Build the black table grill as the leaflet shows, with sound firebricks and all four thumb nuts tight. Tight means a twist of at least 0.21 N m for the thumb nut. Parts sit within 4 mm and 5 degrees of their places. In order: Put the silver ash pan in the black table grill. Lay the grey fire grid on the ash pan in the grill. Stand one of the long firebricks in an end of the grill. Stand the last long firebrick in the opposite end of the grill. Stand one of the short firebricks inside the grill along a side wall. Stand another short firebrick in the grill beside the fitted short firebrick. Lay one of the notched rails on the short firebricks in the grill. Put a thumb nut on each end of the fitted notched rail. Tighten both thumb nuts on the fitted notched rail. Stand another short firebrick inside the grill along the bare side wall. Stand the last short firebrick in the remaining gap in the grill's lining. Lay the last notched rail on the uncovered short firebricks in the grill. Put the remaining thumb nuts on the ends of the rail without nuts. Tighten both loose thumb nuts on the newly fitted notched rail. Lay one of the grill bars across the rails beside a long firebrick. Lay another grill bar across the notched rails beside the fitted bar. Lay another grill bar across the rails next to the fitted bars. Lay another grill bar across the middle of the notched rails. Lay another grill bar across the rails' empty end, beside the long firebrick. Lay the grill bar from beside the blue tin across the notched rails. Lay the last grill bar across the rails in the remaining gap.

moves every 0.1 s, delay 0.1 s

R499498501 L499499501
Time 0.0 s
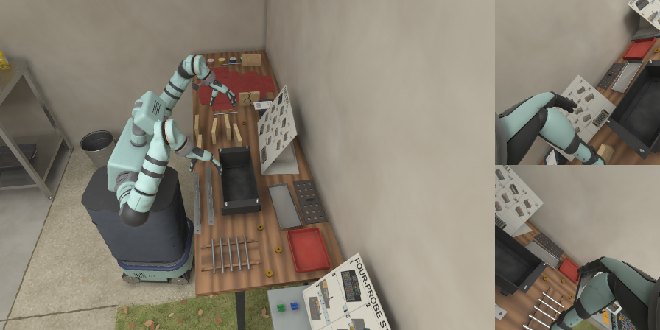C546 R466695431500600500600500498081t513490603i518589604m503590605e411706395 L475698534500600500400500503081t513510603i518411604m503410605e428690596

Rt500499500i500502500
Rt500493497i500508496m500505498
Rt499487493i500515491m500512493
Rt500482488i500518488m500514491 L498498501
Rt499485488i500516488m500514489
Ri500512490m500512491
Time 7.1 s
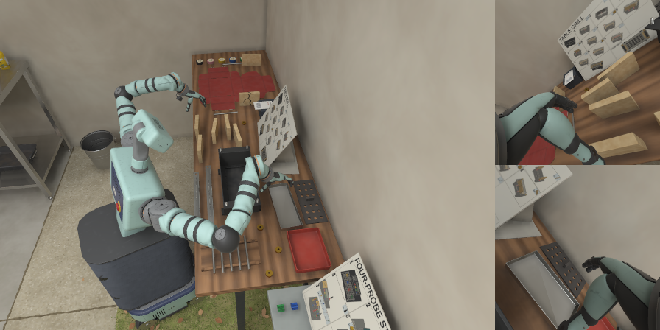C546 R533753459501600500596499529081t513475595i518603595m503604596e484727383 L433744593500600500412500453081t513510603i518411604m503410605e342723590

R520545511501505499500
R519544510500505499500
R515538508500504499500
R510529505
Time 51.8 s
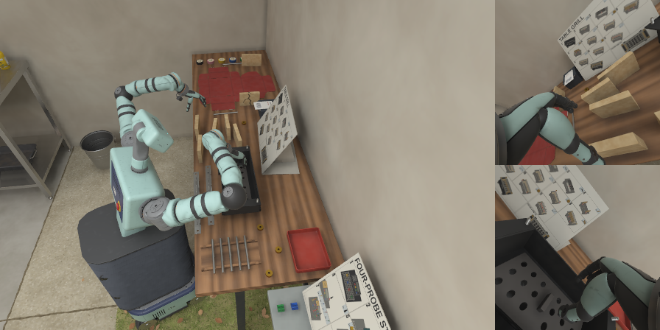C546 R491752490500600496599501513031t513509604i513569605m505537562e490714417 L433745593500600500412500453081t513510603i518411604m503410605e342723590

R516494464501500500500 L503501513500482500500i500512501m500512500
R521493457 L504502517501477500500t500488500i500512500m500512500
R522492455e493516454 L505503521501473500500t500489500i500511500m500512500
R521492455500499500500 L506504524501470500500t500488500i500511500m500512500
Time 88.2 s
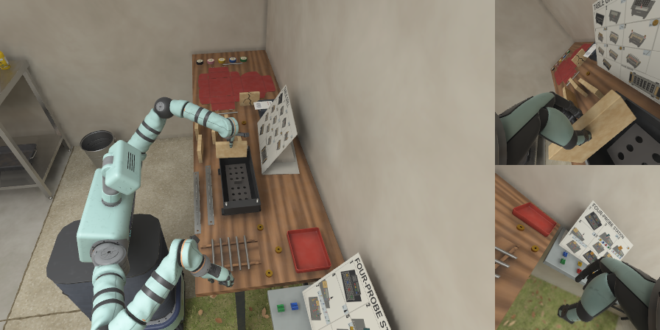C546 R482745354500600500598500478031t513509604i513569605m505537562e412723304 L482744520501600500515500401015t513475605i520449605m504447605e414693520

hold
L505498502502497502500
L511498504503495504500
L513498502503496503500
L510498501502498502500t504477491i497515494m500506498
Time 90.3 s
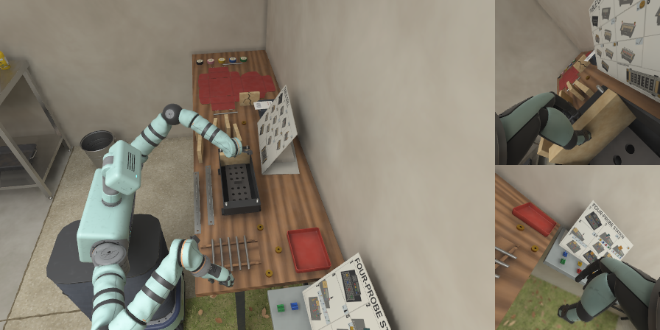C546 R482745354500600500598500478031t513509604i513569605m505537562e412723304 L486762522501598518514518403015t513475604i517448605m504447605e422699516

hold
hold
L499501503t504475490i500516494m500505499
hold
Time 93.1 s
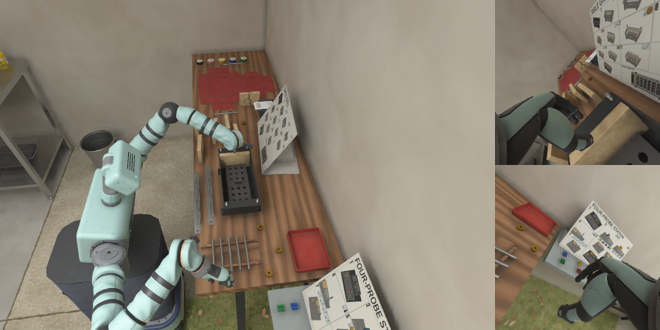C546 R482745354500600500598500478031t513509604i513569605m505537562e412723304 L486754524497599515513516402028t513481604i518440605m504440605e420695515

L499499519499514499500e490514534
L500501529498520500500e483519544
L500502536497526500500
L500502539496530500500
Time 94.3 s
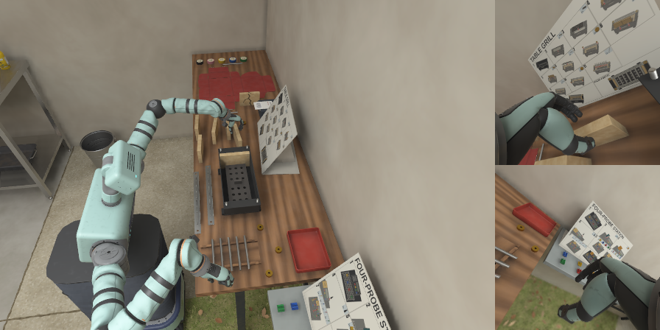C546 R481745354500600500598500478031t513509604i513569605m505537562e412724304 L487759565501600501414502449038t513486604i518436605m504435605e391719554

L501510516499519501500
L500506506500511500500
hold
hold
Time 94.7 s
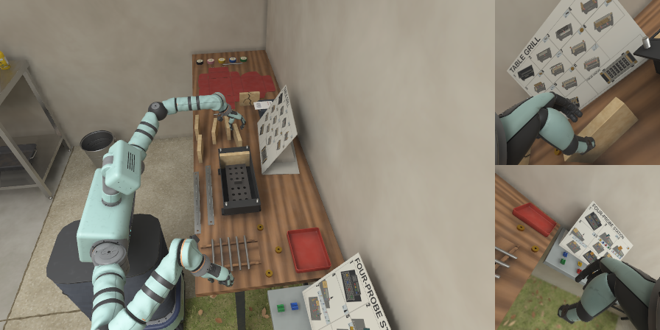C546 R482745354500600500598500478031t513509604i513569605m505537562e412724305 L488764574500600500403500476038t513486604i518436605m504435605e392723555

L499498499500500500500
hold
L499503500
L499509499
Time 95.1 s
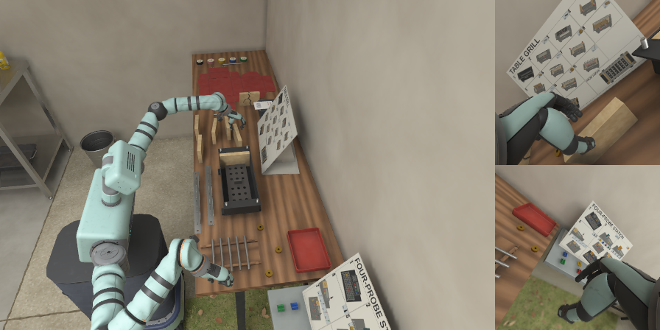C546 R481745354500600500598500478031t513509604i513569605m505537562e412724305 L488764574500600500403500476038t513486604i518436605m504435605e393723555

L499513498500501500500t500497500i500502500m500501500e504500499
L499515498t501487498i500508499m500504499
L499511499t500496500i500502500m500501500
Lt501487498i500508499m500505499
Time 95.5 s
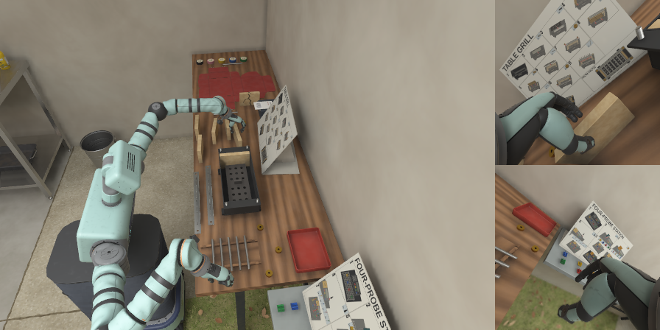C546 R482745354500600500598500478031t513509604i513569605m505537562e412724305 L488770573500600500403500477033t513483604i518438605m504436605e393723555

Lt499505501i500498501m500500501
Lt499501500i500502500m500502500
Lt499500501i500504500m500506500
Lm500511500
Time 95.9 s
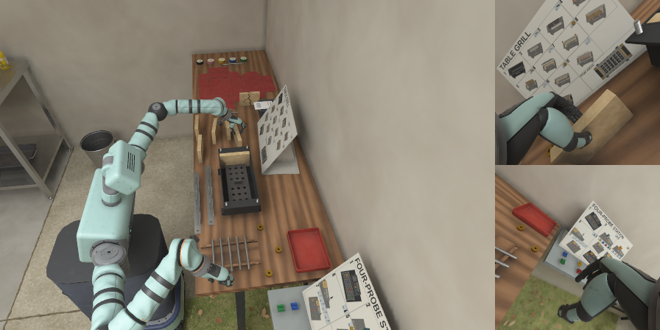C546 R481745354500600500598500478031t513509604i513569605m505537562e412724305 L488771573500600500403500477027t513479604i518441606m504438605e393724555

L499499499i500505500m500505500
Lt500496500i500501500m500505500
Lt500499500m500501500
Lt502484495i500510497m500507498
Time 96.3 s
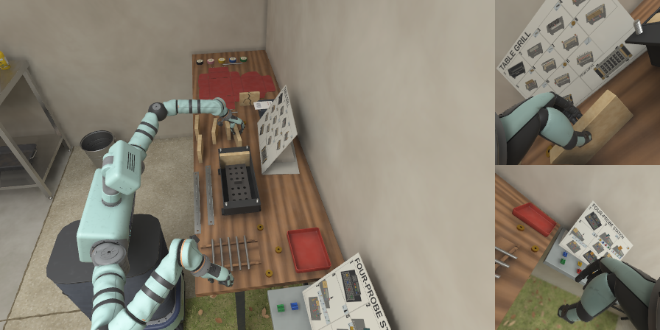C546 R482745354500600500598500478031t513509604i513569605m505537562e412724305 L488771573500600500403500477018t512476605i518445605m504446606e393724555

Lt504469486i499521492m500512495
Lt506461477i499527486m500516492
Li499526487
Li500527487m501517492
Lt505464479i499526487m502516492
Lt505466482i500524489m502515493
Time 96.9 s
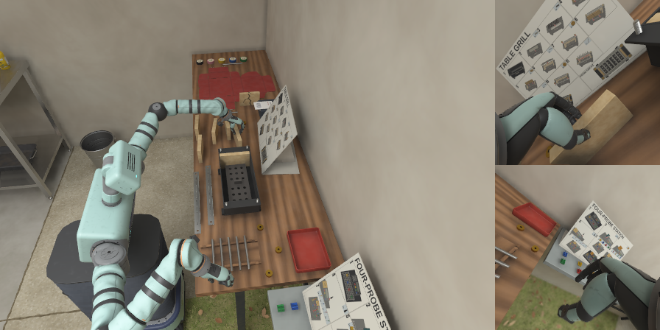C546 R482745354500600500598500478031t513509604i513569605m505537562e412724304 L488771573500600500403500477013t512473604i517447605m502447605e393724555

Lt504470485i500521491m502513494
Lt503474488i499518492m502512495
L498490500500501500500t503478491i501516494m502510496
L497476499500503500500t503479492i503515495
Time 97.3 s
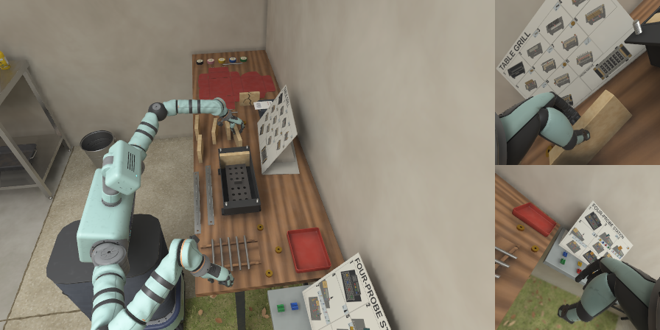C546 R482745354500600500598500478031t513509604i513569605m505537562e412724304 L488771573500600500403500478014t512474604i514447605m503447605e392724555

L495460496500506499500m501509497
L492449491501510499500t501479492i501514495m500508497
L488448482501514500500i501514495
L486454472501517500500
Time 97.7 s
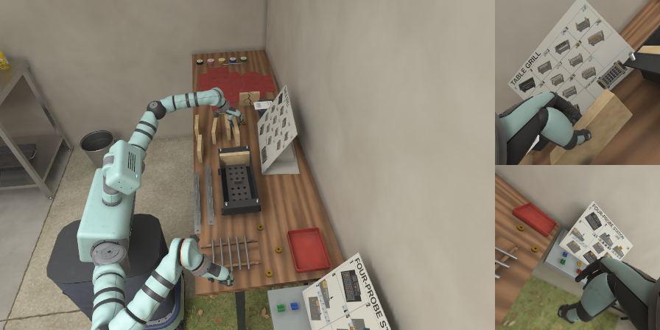C546 R482745354500600500598500478031t513509604i513569605m505537562e412724304 L486754571501600501401501489014t513475604i516447605m503448606e391721555

L486463463501519500500
L488472455501520500500
L490479451500520499500
L492483449500519499500e501493497
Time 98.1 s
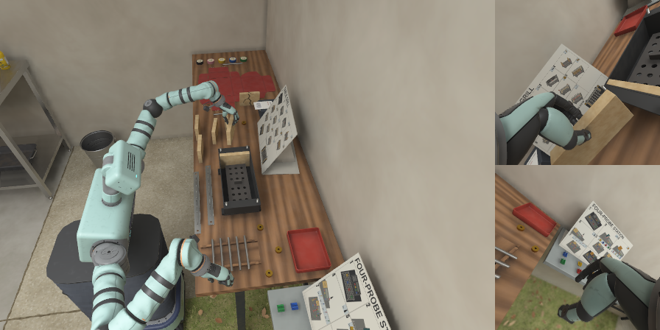C546 R482745354500600500598500478031t513509604i513569605m505537562e412724304 L481741554502600502402501518015t513475604i518448605m503448606e388719555

L493486447500519500500e505492495
L495488446500520500500e509493494
L497490446500520499500
L499491446500520499500
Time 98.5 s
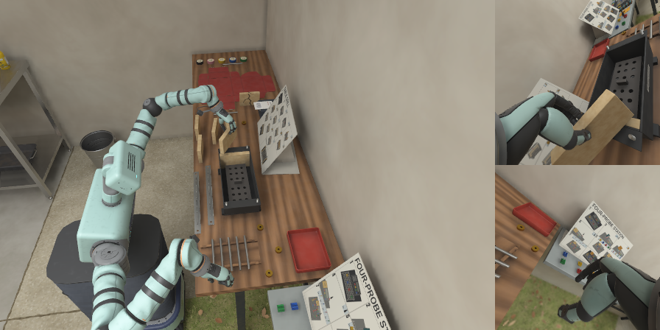C546 R482745354500600500598500478031t513509604i513569605m505537562e412724305 L479736532504600502411502546015t513475604i518448605m503448606e388716554

L500493447500520499500
L501493446500520499500
L502494446499520499500
L504495446499519499500t500478492m501509496e527491483
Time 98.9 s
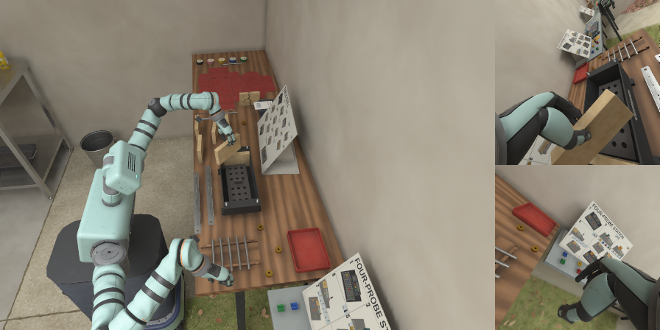C546 R482745354500600500598500478031t513509604i513569605m505537562e412724305 L480734509506600502429503570014t513475604i518448605m503448606e395714550

L506496447499519499500
L506496447500520499500
L508497448500520499500
L511498448499519499500e539506472
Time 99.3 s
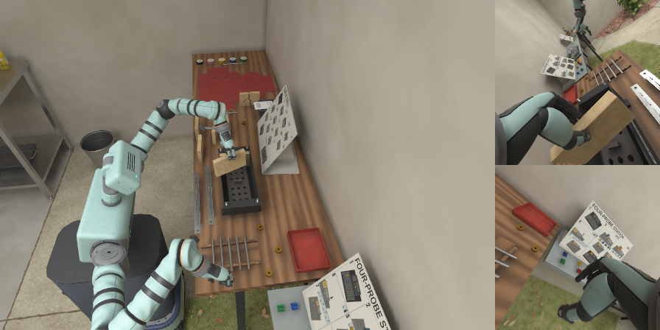C546 R482745354500600500598500478031t513509604i513569605m505537562e412724305 L483734485507600500453503588015t512475604i518448605m504447606e408711542

L514500450499518499500e543515469
L517501452499517499500t502479492i499512495e545522464
L518505461499514499500e539524465
L517511475499511499500e529524471
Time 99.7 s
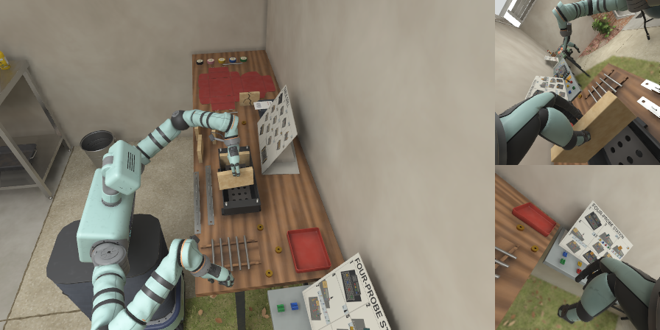C546 R482745354500600500598500478031t513509604i513569605m505537562e412723304 L491735464507600497479504598015t511475604i518448605m504447606e426716528

L511510488499507499500t503478492e519519481
L504503497t503476491i499513495
L498497501
L496497501500500499500
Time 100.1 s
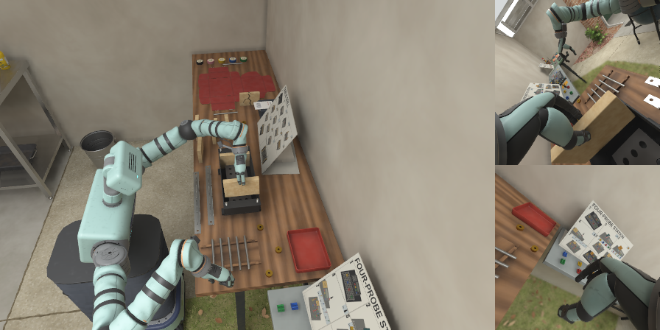C546 R482745354500600500598500478031t513509604i513569605m505537562e412724304 L496739458507600496487505599015t512475604i517448605m504447606e434723520

hold
L499499501500498499500
L499501500501496497500
L498502500501496497500
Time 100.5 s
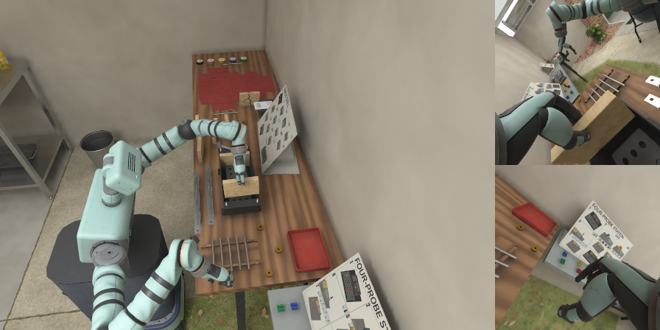C546 R482745354500600500598500478031t513509604i513569605m505537562e412724304 L495740458509600496485505599015t512475604i517448605m504447606e434723521

L497503501
L497503501
L497502500
L495500500
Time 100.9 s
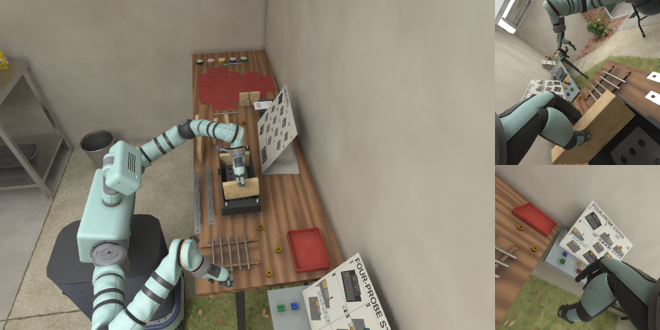C546 R482745354500600500598500478031t513509604i513569605m505537562e412724304 L495742458511599497483505598015t512475604i517448605m504447606e433724523

L493499500
L493499500
L496500501
L499502501499500501500
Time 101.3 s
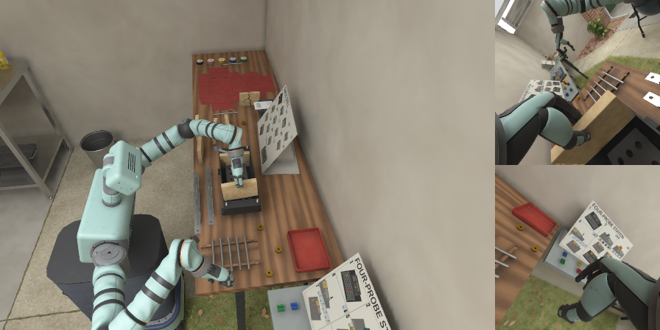C546 R482745354500600500598500478031t513509604i513569605m505537562e412724304 L493743458511599497483505598015t512475604i517448605m504447606e433725525

L501503500499501502500
L500502499
hold
L498497501500499500500
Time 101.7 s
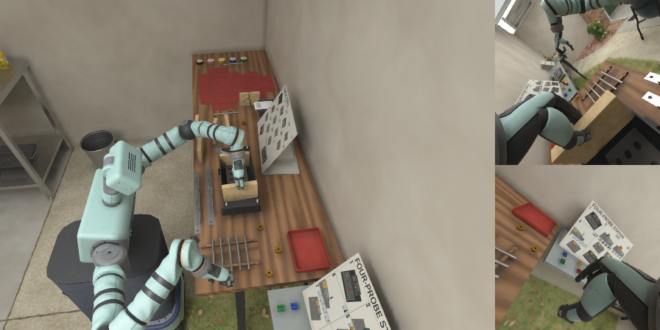C546 R482745354500600500598500478031t513509604i513569605m505537562e412724304 L494746458509600496483505598015t512475604i517448605m504447606e433726524

Lt504477491m500510495
hold
L500500501499501501500
L503507501496502504500t503475490
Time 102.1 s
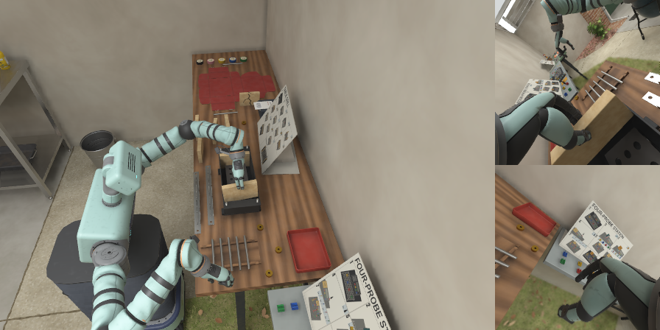C546 R482745354500600500598500478031t513509604i513569605m505537562e412724304 L494746458509600496483505598014t513475604i517448605m504448605e433726524

L503516501494501504500i500515494
L501525500493500501500t502474489
L499528500494500499500
L498525501
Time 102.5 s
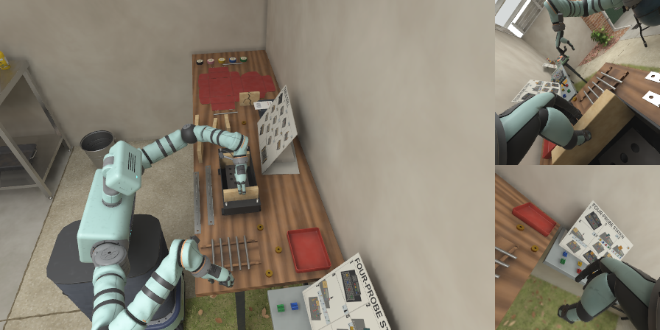C546 R482745354500600500598500478031t513509604i513569605m505537562e412724304 L496756457504599488484513598014t513475604i518448605m504448605e434733526

L497518501
L498510500
L498503500
hold
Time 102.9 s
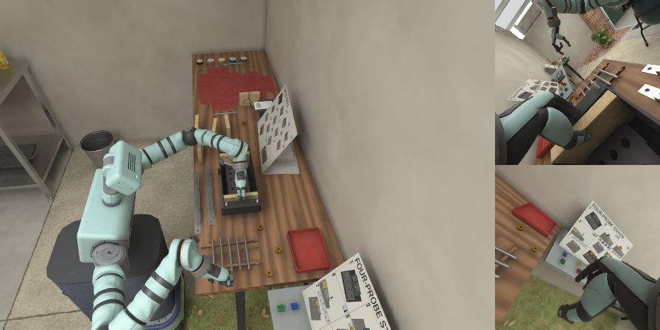C546 R482745354500600500598500478031t513509604i513569605m505537562e412724304 L495763458505599486484515598014t512475604i518448605m504448605e434739528

L499500500t503475490i499514495
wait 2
L499501501t502487496i500507498m500505498
L499501502500500501500t500499500i500500499m500500501
L499501504497501501500t500501500i500499500m500499500
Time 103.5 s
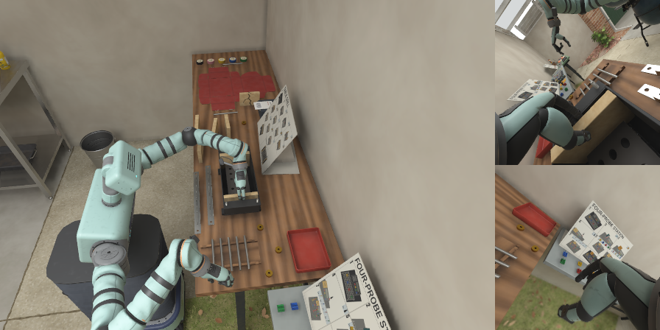C546 R481745354500600500598500478031t513509604i513569605m505537562e412724305 L495764458505599486484515598015t512475604i518448605m504448605e434739528

L499501505493501501500t500501500i500498500m500498500e498507504
L498498505489501500500t500501499i500498500m500497499
L498494503487502499500t500502500i500497500m500497500
L499495498490502499500t500505500i500494500m500495500e501518500
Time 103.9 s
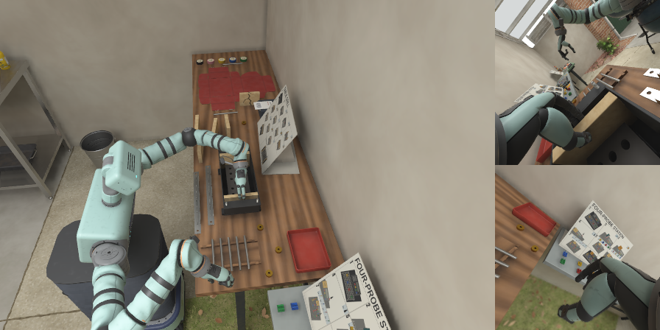C546 R482745354500600500598500478031t513509604i513569605m505537562e412724304 L495764459504596473486527595020t512478604i518445605m504445605e432742531

L499497493495501500500t501504500i500495500e505515494
L500498489t501502500i500497500
L500498488
L499498493
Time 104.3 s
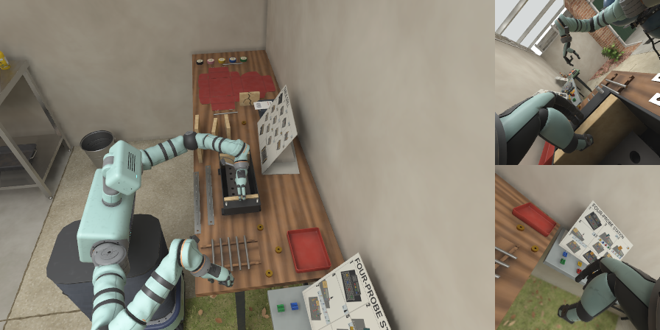C546 R482745354500600500598500478031t513509604i513569605m505537562e412724304 L496763456504594466487534593028t513481604i518441605m504441605e433748530

L499497499
L499492502503500500500
L498487502508500501500
L498481501512500501500
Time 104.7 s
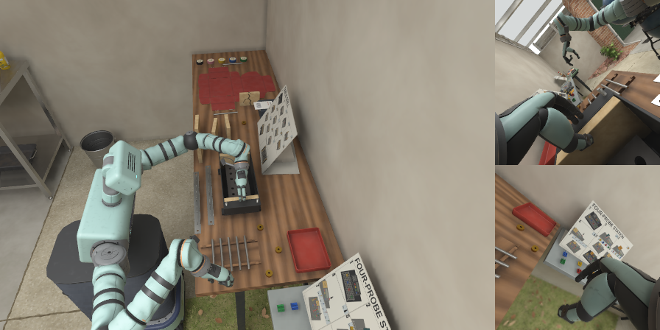C546 R482745354500600500598500478031t513509604i513569605m505537562e412724304 L496761455504595470487530594028t513481605i518441605m504440605e434746528

L499477500513500501500
L499484500509500501500
hold
L498498501
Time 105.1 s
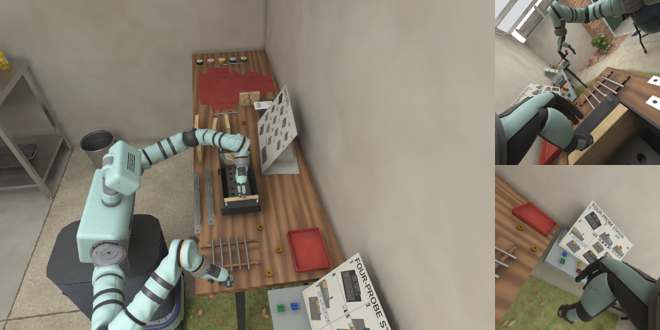C546 R481745354500600500598500478031t513509604i513569605m505537562e412724304 L496754455502599484487516598028t513481605i518441605m504440605e436736524

hold
L498498503t500502500i500497500m500497500
L495495513500498500500t500505500i500495500m500495500
L491493525501496500500
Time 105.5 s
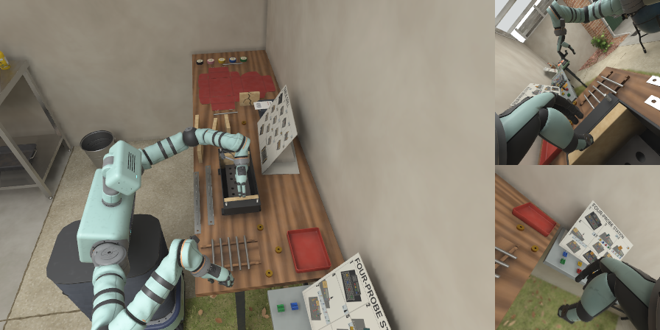C546 R482745354500600500598500478031t513509604i513569605m505537562e412724304 L495754456502599484486516598030t513482604i518439605m504439605e436736524

L487493539501493500500
L485495548501489500500e472496535
L484496551501486501500
L484496551501485501500
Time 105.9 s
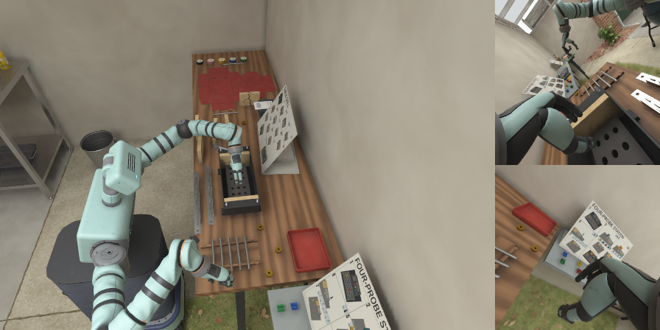C546 R482745354500600500598500479031t513509604i513569605m505537562e412724304 L490752474504599486473514595038t513486604i518436605m503436605e427735536

L484497551502485501500
L484497551502484502500
L484497550502484502500
L484498550502484501500
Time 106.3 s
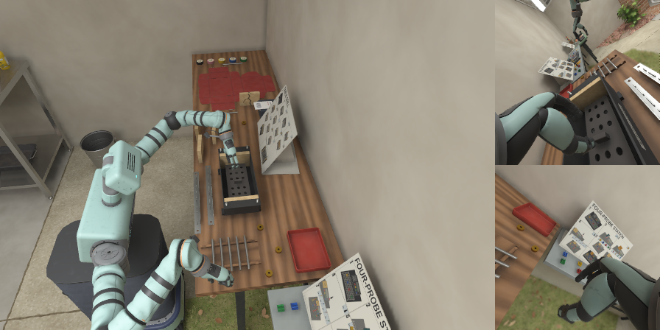C546 R482745354500600500598500479031t513509604i513569605m505537562e412724304 L483751496506599490451512586038t513486604i518436605m503436605e410733550

L484499550502484501500
L484499550501484502500
L484499550501484502500
L485500550502484502500
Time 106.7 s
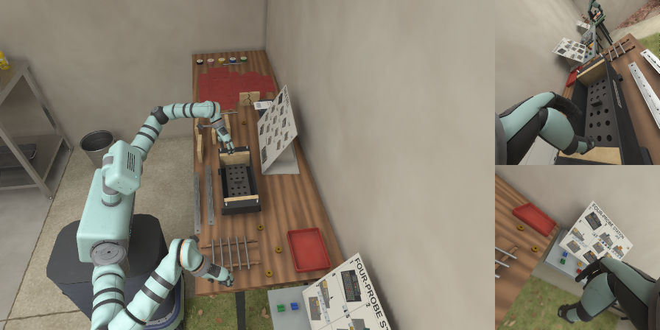C546 R481745354500600500598500479031t513509604i513569605m505537562e412724304 L477751519506600493431509571038t513486604i518436605m503436605e394731557

L485500549502484502500
L484500549502484501500
L484501550502484501500
L484502550501484502500
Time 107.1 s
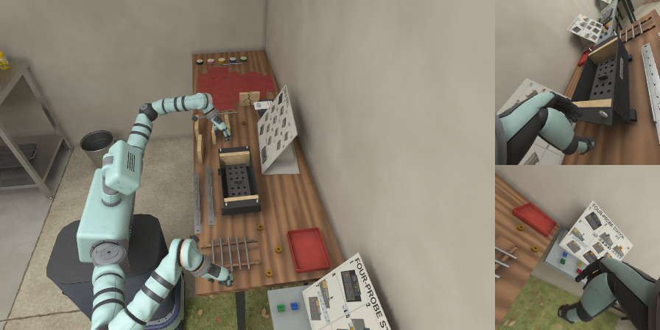C546 R482745354500600500598500479031t513509604i513569605m505537562e412724305 L470752541506600497415506552038t513486604i518436605m503436605e380728559

L485503549501484502500
L485504549501484502500
L485505549501484502500
L484506549502484502500
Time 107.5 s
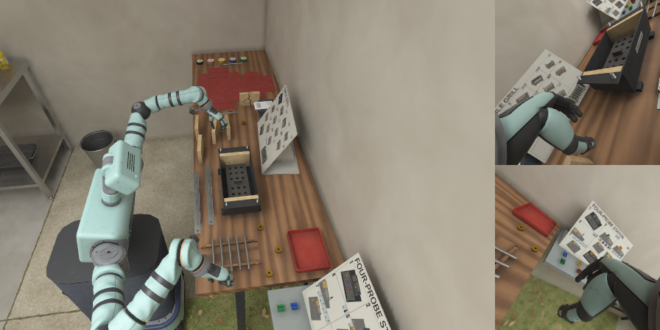C546 R482745354500600500598500478031t513509604i513569605m505537562e412724305 L463754564503600498405504530038t513486604i518436605m503436605e371725559

L484509548502485502500
L486513545501486502500
L489516535501489501500
L493517523501492501500
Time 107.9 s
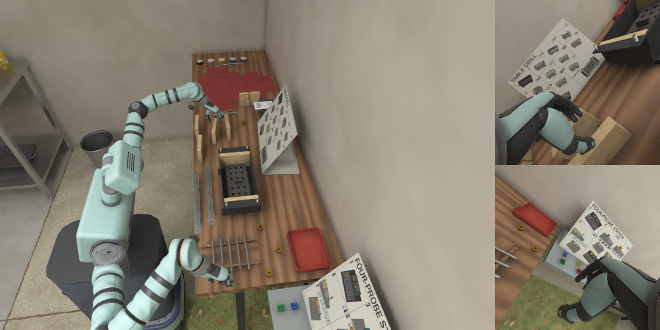C546 R481745354500600500598500478031t513509604i513569605m505537562e412724305 L457759584501600499400501508038t513486605i518436605m503436605e368725559

L496510511
L498503502
L499499499
hold
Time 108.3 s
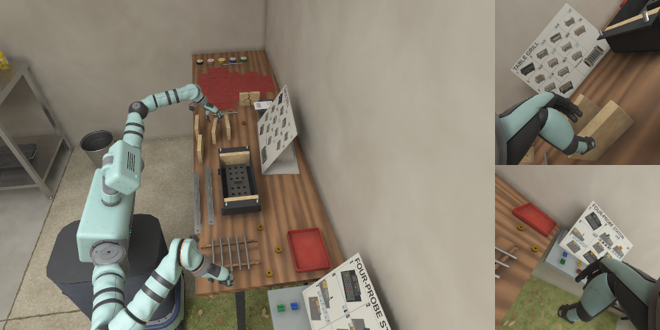C546 R482745354500600500598500478031t513509604i513569605m505537562e412724305 L456764589500600500400500503038t513486604i518436605m503436605e368725559

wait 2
L500498498
L500497497
hold
L499498499
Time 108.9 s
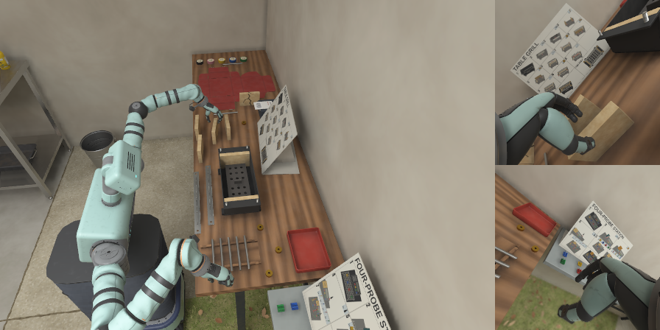C546 R482745354500600500598500478031t513509604i513569605m505537562e412724305 L456764589500600500400500503038t513486604i518436605m503436605e368725559

hold
hold
L499506499
L499513499t500498500i500502500m500502500
L499514498t500492499i500504500
